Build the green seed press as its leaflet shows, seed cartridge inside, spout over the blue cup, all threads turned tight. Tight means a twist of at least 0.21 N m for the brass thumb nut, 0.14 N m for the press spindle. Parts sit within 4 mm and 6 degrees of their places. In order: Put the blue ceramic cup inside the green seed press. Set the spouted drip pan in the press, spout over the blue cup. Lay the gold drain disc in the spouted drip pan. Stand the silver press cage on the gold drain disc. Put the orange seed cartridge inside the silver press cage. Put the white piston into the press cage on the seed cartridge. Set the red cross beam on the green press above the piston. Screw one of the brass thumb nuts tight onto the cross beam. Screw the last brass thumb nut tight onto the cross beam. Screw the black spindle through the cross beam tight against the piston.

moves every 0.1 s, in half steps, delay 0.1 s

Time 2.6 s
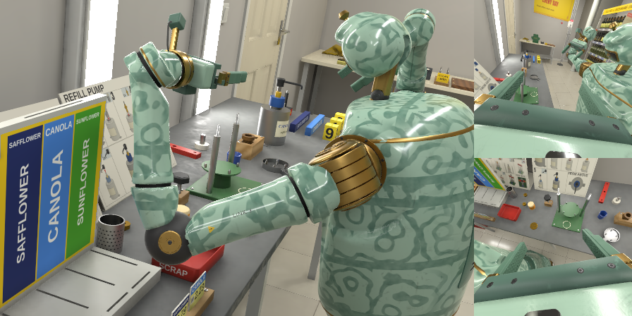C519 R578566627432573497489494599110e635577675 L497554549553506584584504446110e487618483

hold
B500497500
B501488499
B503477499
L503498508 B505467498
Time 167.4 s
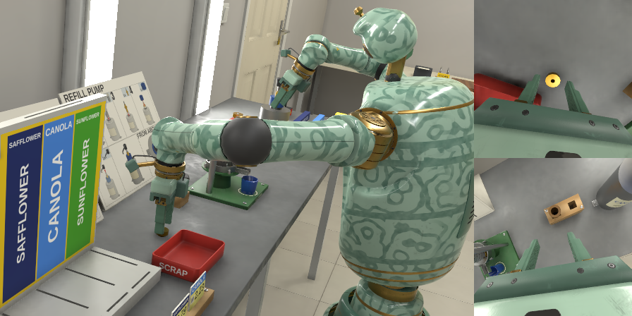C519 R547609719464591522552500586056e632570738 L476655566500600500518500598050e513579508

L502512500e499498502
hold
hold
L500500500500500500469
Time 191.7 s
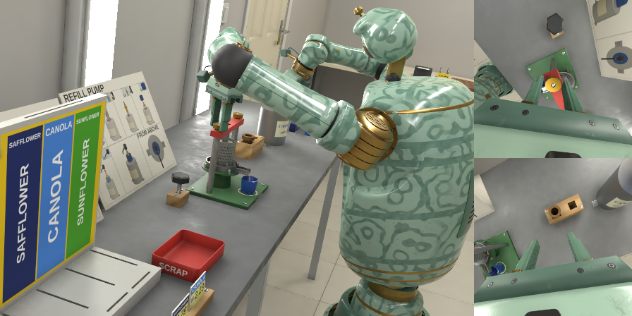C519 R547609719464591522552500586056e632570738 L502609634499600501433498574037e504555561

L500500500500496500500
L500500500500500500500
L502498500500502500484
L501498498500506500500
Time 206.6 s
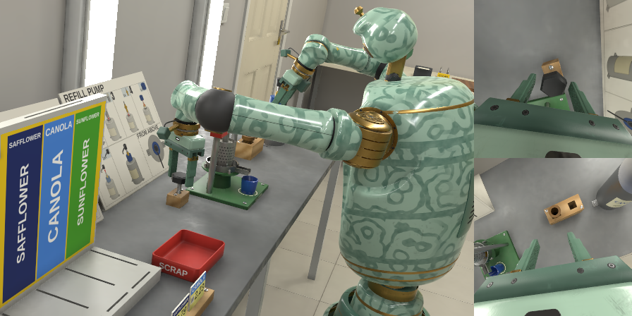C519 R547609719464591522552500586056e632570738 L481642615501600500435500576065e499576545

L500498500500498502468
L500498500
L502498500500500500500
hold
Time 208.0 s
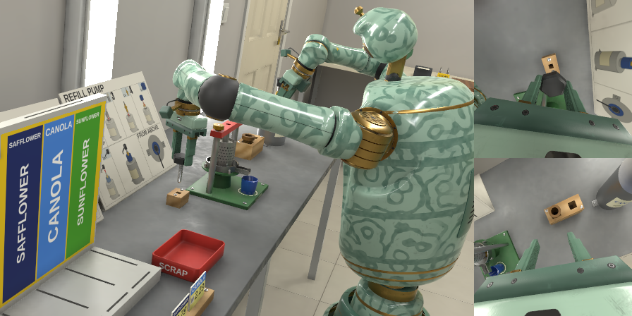C519 R547609719464591522552500586056e632570738 L480627620500600500431500572043e500567552

L504432569500462502500
L514426569500454502500
L524422564500448502500
L533422560500448500500
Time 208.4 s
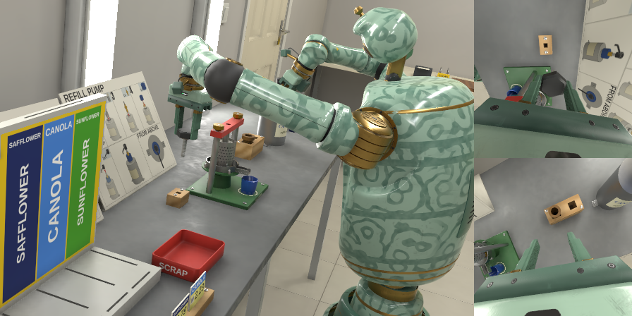C519 R547609719464591522552500586056e632570738 L482612634500600500412500547043e503560566

L543424558500446500500
L550426556498446500500
L558436554499450502500
L562450551500458502500
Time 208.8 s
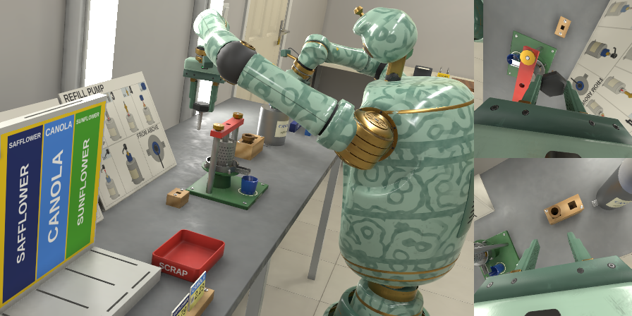C519 R547609719464591522552500586056e632570738 L492597647500600499400500509043e509552578

L560470545502466500500
L554488538500474500500
L540500531500484500500
L527502520500492500500
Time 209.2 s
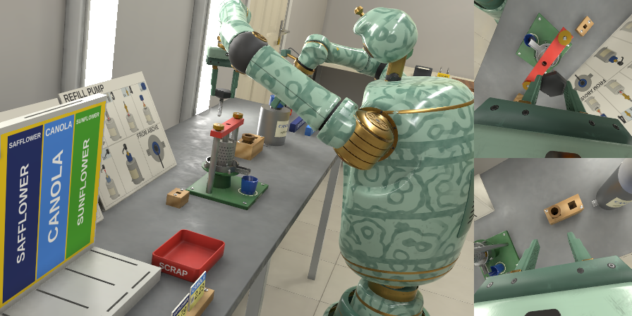C519 R547609719464591522552500586056e632570738 L504591656500600499401500485043e513550586

L515502511502496500500
L507502504502498500500
L504500501
hold
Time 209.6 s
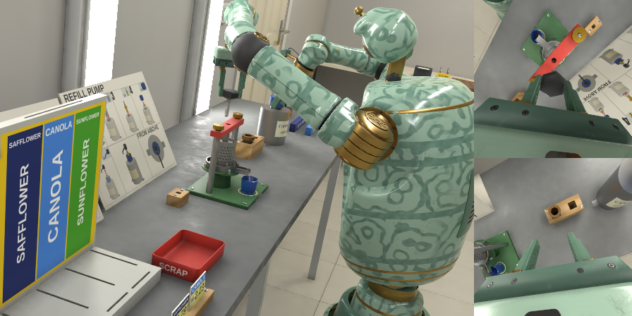C519 R547609719464591522552500586056e632570738 L507592658500600500402500482043e514551587

hold
hold
hold
L503500487
L507502476e490496474
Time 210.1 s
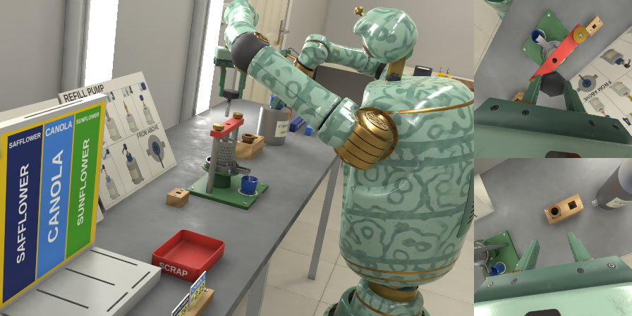C519 R547609720464591522552500586056e632570738 L507592657500600500402500483043e513551586

L510504471e488496468
L508506473500500500500
L506506484
L504510491
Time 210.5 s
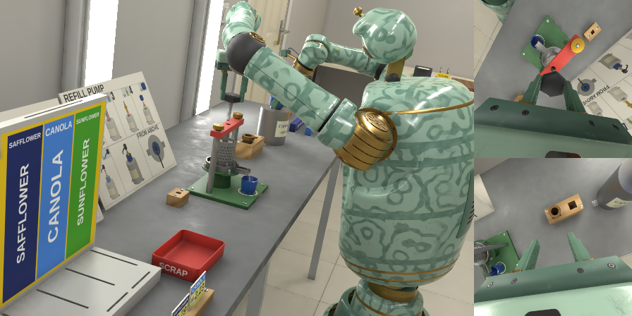C519 R547609719463591522552500586056e632570738 L509594652500600501402500482043e511551580

L501506496500500500500
hold
L502498500
hold
hold
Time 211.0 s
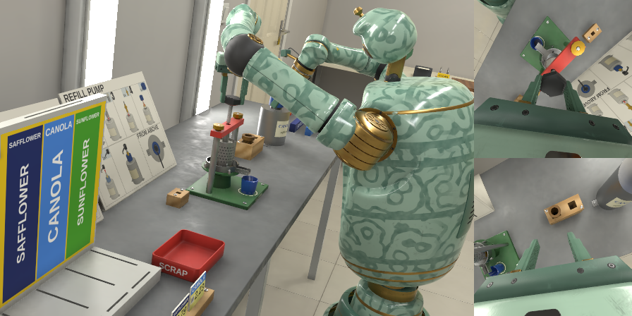C519 R547609719464591522552500586056e632570738 L509595652500600501402500482043e510551580

L502504500
L502508500
L500508498
L502498500
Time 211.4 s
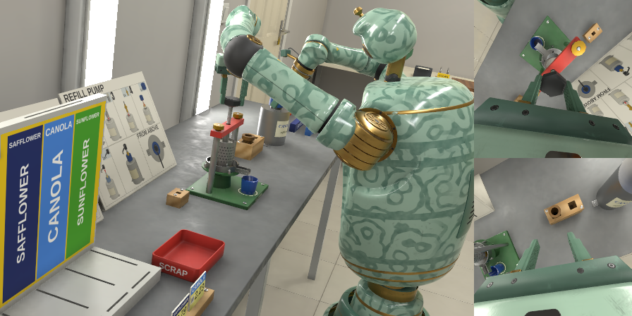C519 R547609719464591522552500586056e632570738 L509596652500600501402500482043e510552580

hold
hold
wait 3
L502498500500506502500
L502500500500518502500
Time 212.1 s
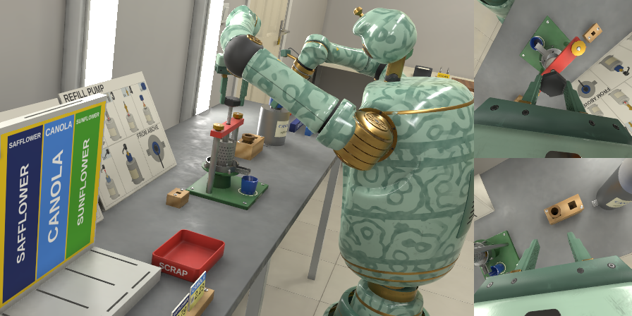C519 R547609719464591522552500586056e632570738 L509596652500600501401500484043e510552580

L502500500500554500500
L502500500500590500500
L502500500500608500500
L502500500502612500500
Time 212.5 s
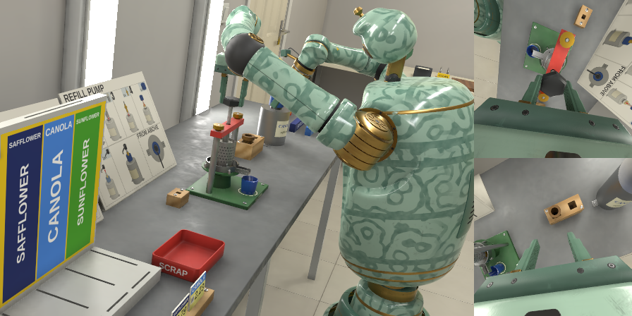C519 R547609719464591522552500586056e632570738 L509596652499600501408499540043e510550580

L502500500502612500500
L502500500500612500500
L502500500500612500500
L502500500500610500500
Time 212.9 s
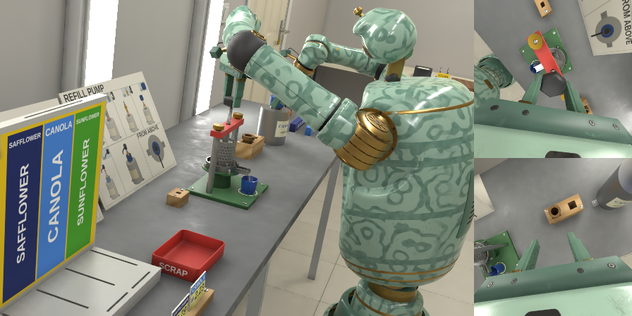C519 R547609719464591522552500586056e632570738 L509596652499600501469499595043e511549579

L502500500500610500500
L502500500500612500500
L504500499500612500500
L504500499500612498500
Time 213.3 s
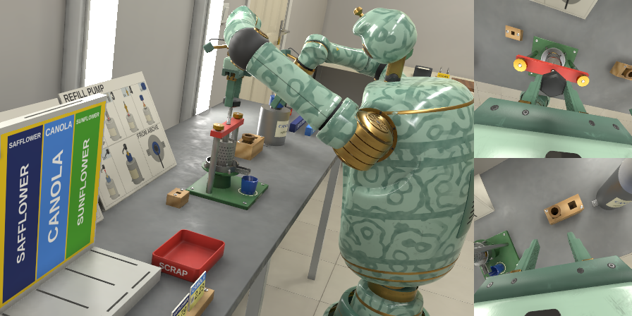C519 R547609719464591522552500586056e632570738 L509596652499600501548500588043e512547579

L504500499500612498500
L504500499500610498500
L504500499500612498500
L504500499500612498500
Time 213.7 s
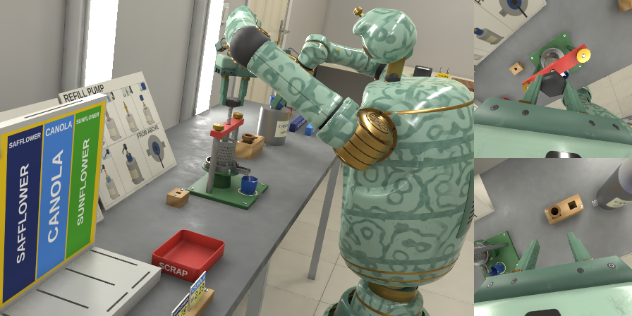C519 R547609719464591522552500586056e632570738 L509596652499600500597501523043e513546580

L504500499500612498500
L504500499500610498500
L504500499500610498500
L504500499500612498500
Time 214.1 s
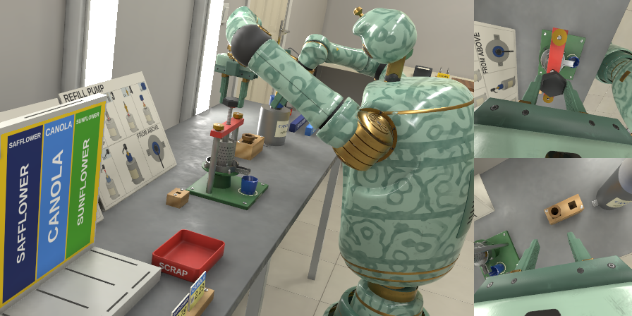C519 R547609719464591522552500586056e632570738 L509596652499600501582502443043e513546579

L504500499500612498500
L504500499500612498500
L503500497500610498500
L501500498500612498500
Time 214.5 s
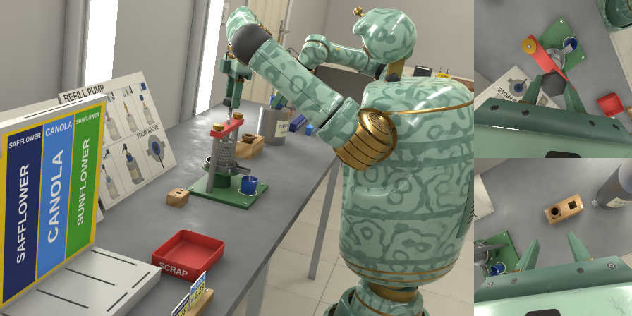C519 R547609719464591522552500586056e632570738 L509597652499600501513501401043e513545579

L502500500500610500500
L502500500500606500500
L502500500500582500500
L502500500500552500500
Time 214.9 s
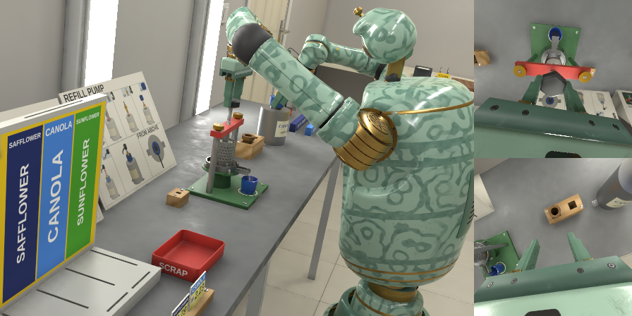C519 R547609719464591522552500586056e632570738 L509597652499600501443500418043e513545579

L502500500500524500500
hold
hold
L502500500498490500514
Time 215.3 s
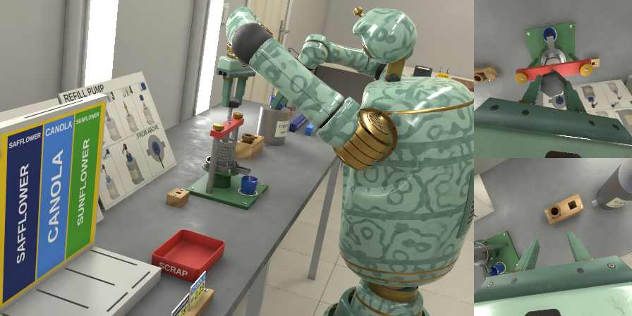C519 R547609719464591522552500586056e632570738 L509597652499600501435500424043e513545579

L502500500498474500500
L502500500500438500500
L502500500500404500500
L500500498500390500500
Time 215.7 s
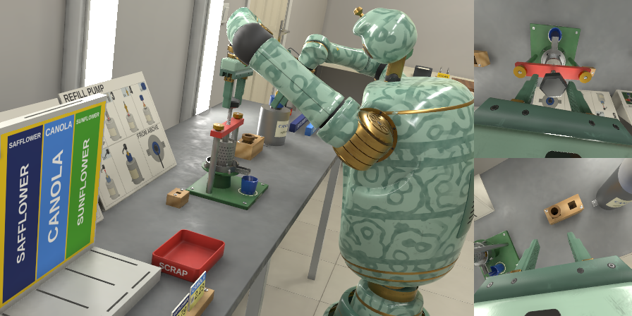C519 R547609719464591522552500586056e632570738 L509597652499600500472500404057e513545579

L500498500500386500500
L502498500500384500500
L501498498500384500500
L500500498500386500500
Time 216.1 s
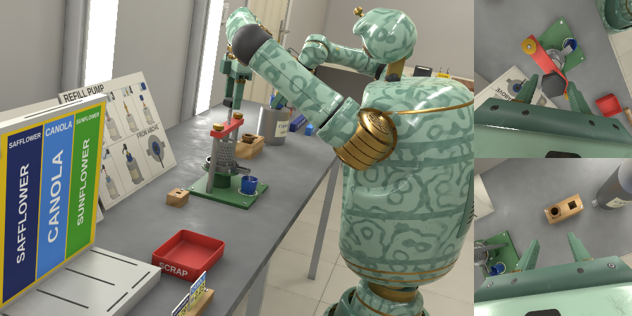C519 R547609719464591522552500586056e632570738 L509597652500600500555501416057e513545580

L500500500500392502500
L502498500500416502500
L502498500500444500500
L502498500500458500500
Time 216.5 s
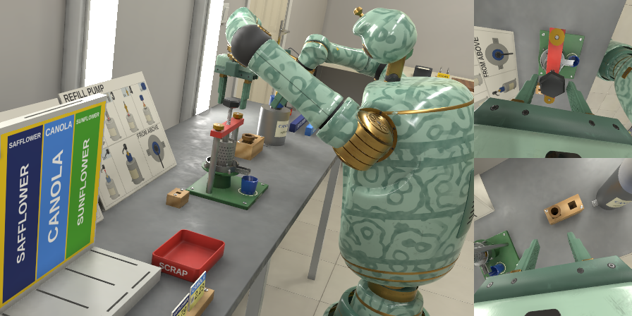C519 R547609719464591522552500586056e632570738 L509597652499600500594501465057e513546579

L502500500500462500500
L502500500500464500500
L500500498500464500500
L500498498500462500500
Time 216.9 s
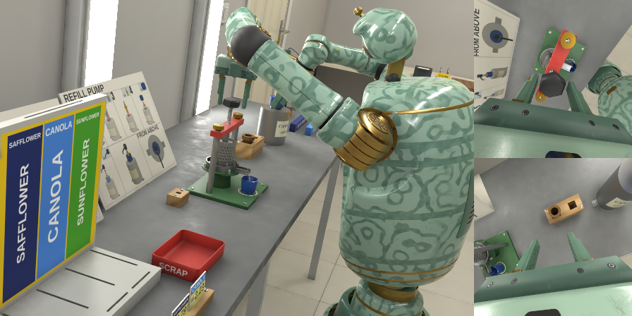C519 R547609719464591522552500586056e632570738 L509597652500600500600500492057e513546580

L500498500500462500500
L502498500500462502500
L502500500500462502500
L500498498500462500500
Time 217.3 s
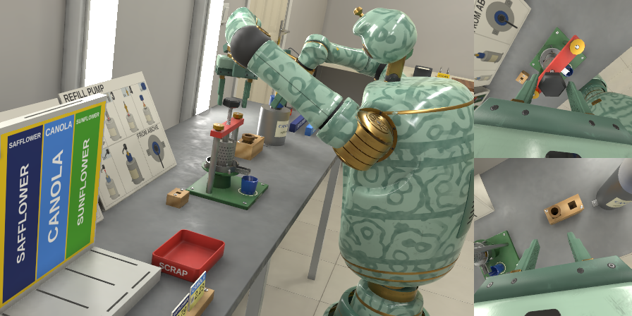C519 R547609719464591522552500586056e632570738 L509597652499600501598501521057e513546579

L500498498500458500500
L502500500500432500500
L502500500500402500500
L502498500500388500500
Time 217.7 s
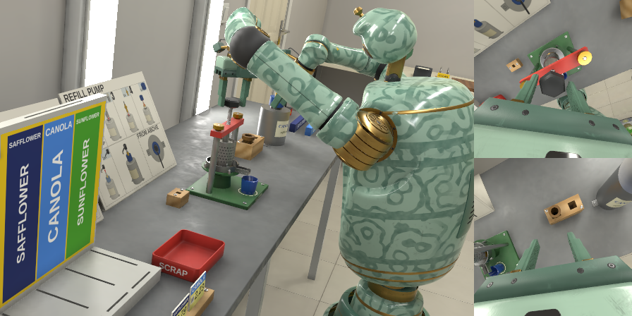C519 R547609719464591522552500586056e632570738 L509597652499600501575500566057e512547579

L502498500500390500500
L502500500500416500500
L500500498500446500500
L500500498500460500500
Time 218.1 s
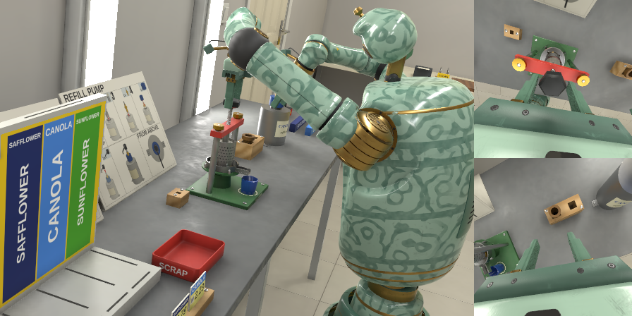C519 R547609719464591522552500586056e632570738 L509597652500600501522499598057e512548579

L502498500500462500500
L502498500500462500500
L502498500500458500500
L502500500500432500500e496508501
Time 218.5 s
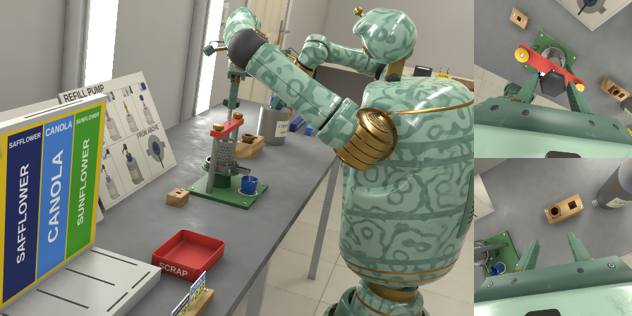C519 R547609719464591522552500586056e632570738 L509597652500600501491499600057e511548579

L502500500500402500500
L500498498498386500500
L500498500498386500500
L502500500500386500500
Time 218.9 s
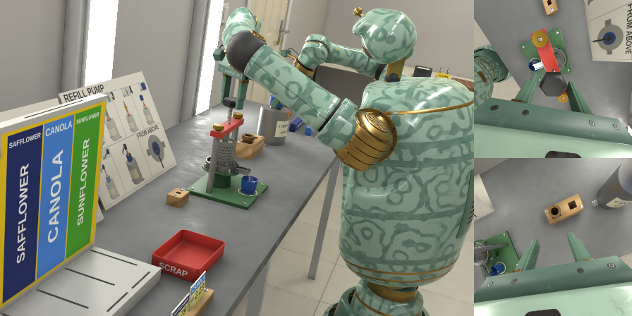C519 R547609719464591522552500586056e632570738 L509597652499600501423499564057e511550580

L502500500500394500500
L500498498500434500500
L500498500500476502500
hold
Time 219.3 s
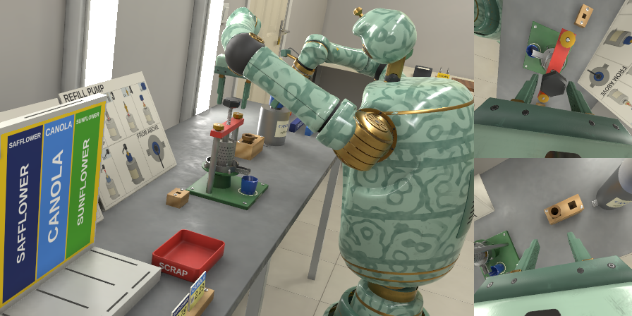C519 R547609719464591522552500586056e632570738 L509597652499600501402499518057e510551579

hold
L501498498500508498478
L501498498500520498500
L502498500500556500500
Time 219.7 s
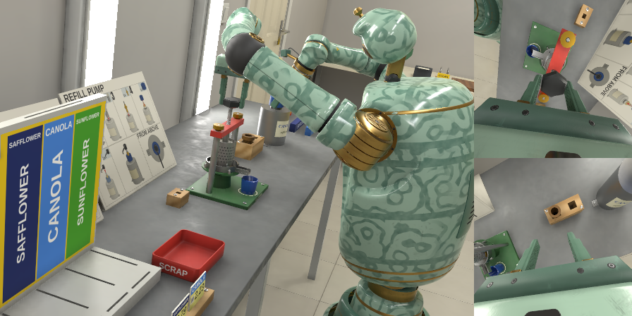C519 R547609720464591522552500586056e632570738 L509597652499600501403499525043e510551579

L502498500500592500500
L502500500500608500500
L501500498500614500500
L502500500500616500500
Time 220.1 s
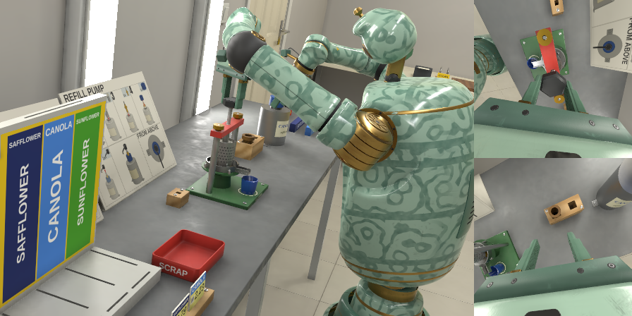C519 R547609719464591522552500586056e632570738 L509597652499600501446499584043e511549579

L502500500500614500500
L502500500500612500500
L502500500500612500500
L502500500500614500500
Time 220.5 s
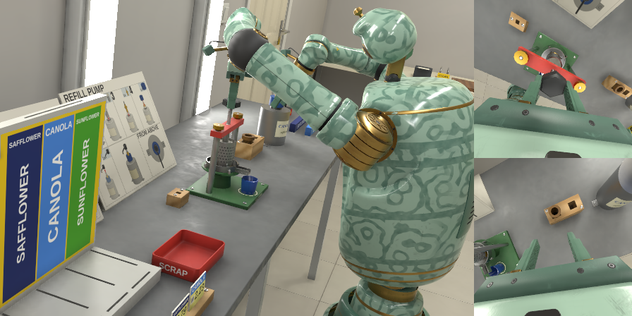C519 R547609719464591522552500586056e632570738 L509597652499600501528500596043e512548579

L502500500500612500500
L502500500500612500500
L502500500500616500500
L502500500500614500500
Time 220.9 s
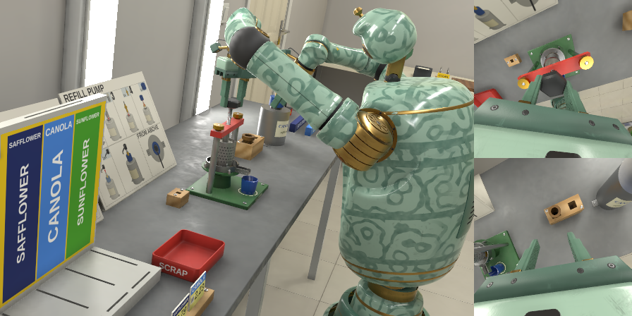C519 R547609719464591522552500586056e632570738 L509597652499600501590501543043e512547579

L502500500500612500500
L502500500500612498500
L502500500500612498500
L504500499500614500500
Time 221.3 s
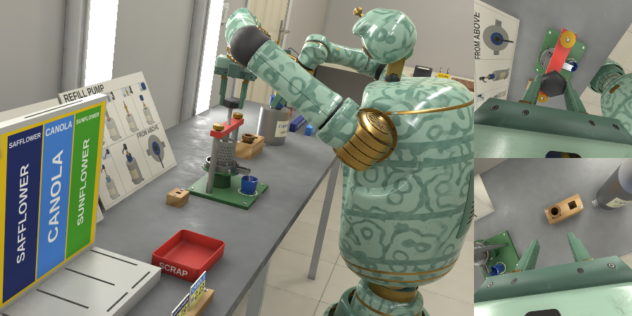C519 R547609719464591522552500586056e632570738 L509597652499600501592501462043e513546579

L504500499500614500500
L504500499500614498500
L504500499500614498500
L504500499500612498500
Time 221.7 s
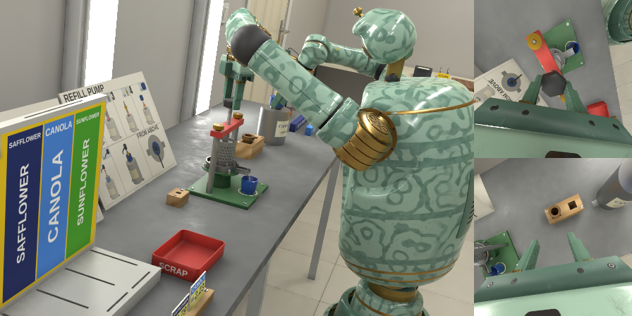C519 R547609719464591522552500586056e632570738 L509597652499600501532501405043e513546579

L504500499500614498500
L504500499500616500500
L504500499500608500500
L504500499500582500500
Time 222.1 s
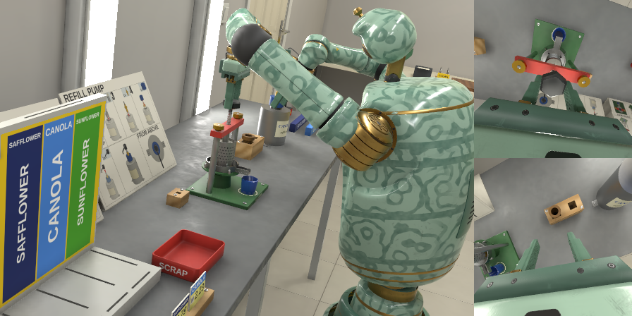C519 R547609719464591522552500586056e632570738 L509598652499600501451500413043e513545579

L504500499500550500514
L504500499500514500500
L502500500500482500500
L500498498500440500500
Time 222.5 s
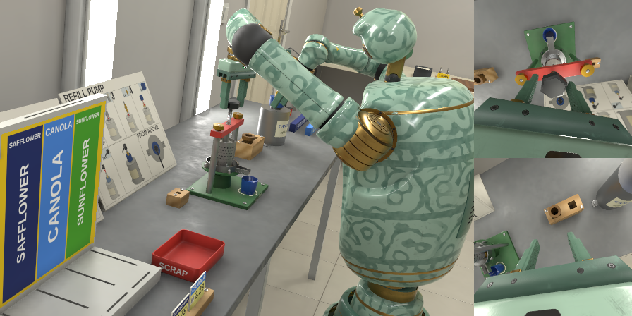C519 R547609719464591522552500586056e632570738 L509598652499600501438500421057e513545579

L500498498500404500500
L500498498500388500500
L502498500500386500500
L502498500500386500500
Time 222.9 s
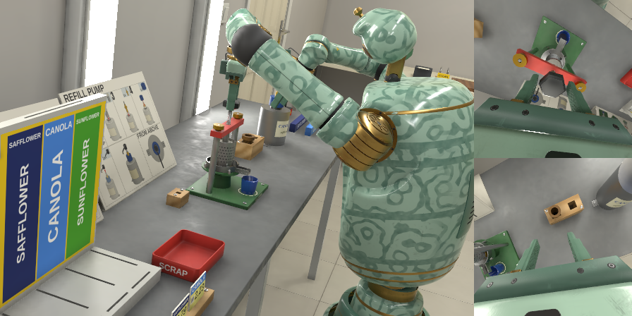C519 R547609719464591522552500586056e632570738 L509598652499600501510501401057e513545579

L500500500500384500500
L500500500500386500500
L502500500500386500500
L501498498500384500500
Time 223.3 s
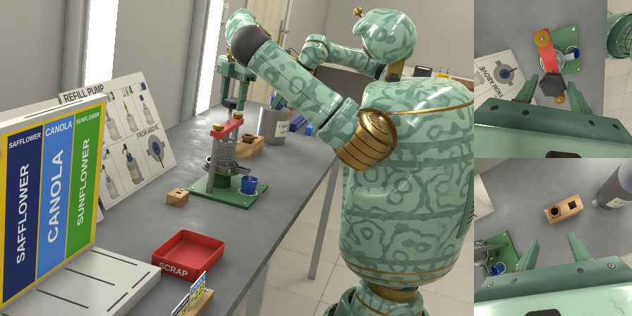C519 R547609719464591522552500586056e632570738 L509598652500600501582501443057e513546579

L501498498500384500500
L500498500500386502500
L500500500500386502500
L502500500500386500500
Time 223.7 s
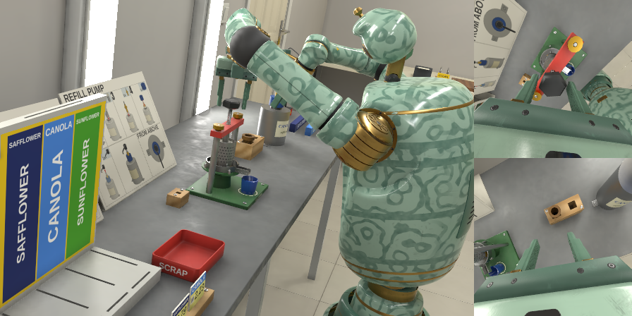C519 R547609719464591522552500586056e632570738 L509598652499600501597501526057e512547579

L501498498500386500500
L500498500500386500500
L502498500500386500500e494512499
L502500500500386500500
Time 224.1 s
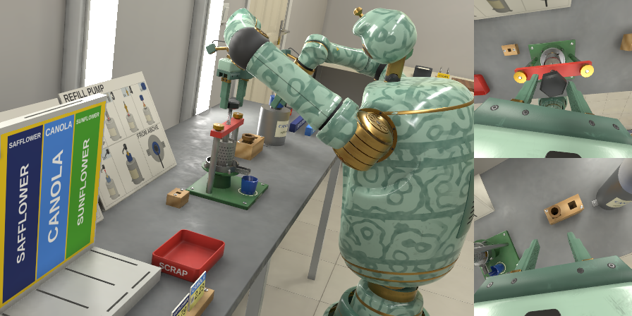C519 R547609719464591522552500586056e632570738 L509598652499600501545499589057e511548579

L500500498500384500500
L500498500500386500500
L502500500498386500500
L502500500498386500500
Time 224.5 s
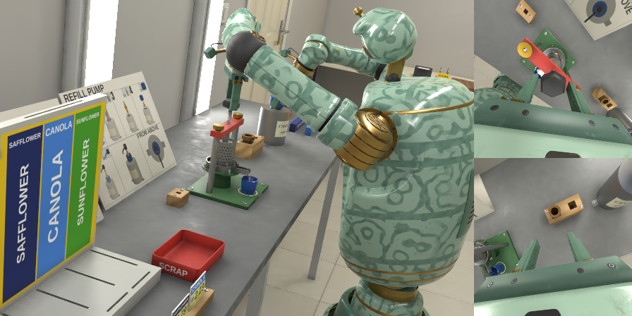C519 R547609719464591522552500586056e632570738 L509598652499600501461499592057e511550579

L502498500500386500500
L501498498500386500500
L501500498500394500500
L500500500500434500500
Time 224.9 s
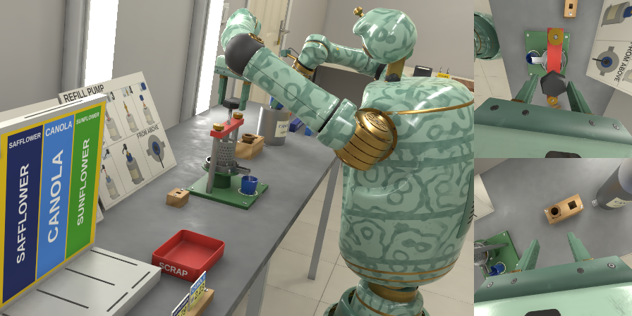C519 R547609719464591522552500586056e632570738 L509598652499600501405499533057e510551579

L500500500500476500500
hold
L502498500
L502498500500502500478
